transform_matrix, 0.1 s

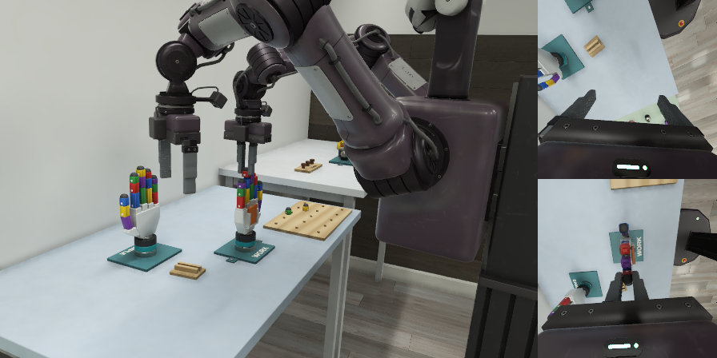R 506 5 228, 0 1 -100, -99 -14 0, 17. L 444 311 270, 0 -1 -100, -91 41 0, 110. Base. Camera -104 860 466, 52 -82 -24, -84 -54 5
right matrix: 0.145 -0.989 0.002 0.506 -0.989 -0.145 0.006 0.005 -0.005 -0.003 -1.000 0.228; gripper: 0.017
left matrix: -0.411 -0.912 0.001 0.444 -0.912 0.411 -0.005 0.311 0.005 -0.003 -1.000 0.270; gripper: 0.110
base: 0.000 0.000 0.000

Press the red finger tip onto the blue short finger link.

right matrix: 0.144 -0.990 0.001 0.504 -0.990 -0.144 0.001 0.004 0.000 -0.001 -1.000 0.227; gripper: 0.000
left matrix: -0.411 -0.912 0.000 0.444 -0.912 0.411 -0.006 0.311 0.005 -0.003 -1.000 0.270
